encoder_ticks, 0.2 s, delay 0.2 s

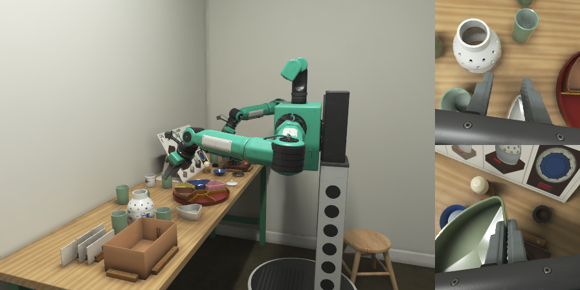R joints 102 71 -104 126 -102 60 29, 537 -280 161, 42 24 -88, 50 -86 0, 3. L joints 101 98 -97 121 -98 56 13, 508 496 190, 60 -13 -79, -21 -98 0, 36. Torso joints 582. Base. Camera -59 1612 559, 30 -93 -20, -95 -31 -1
3211,2852,870,3484,890,2732,2376,3,3192,3168,940,3428,936,2683,2195,36,582,0,0,2048

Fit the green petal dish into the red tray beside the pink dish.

3181,2742,886,3485,933,2691,2267,0,3192,3168,941,3428,937,2684,2194,36,582,0,0,2048
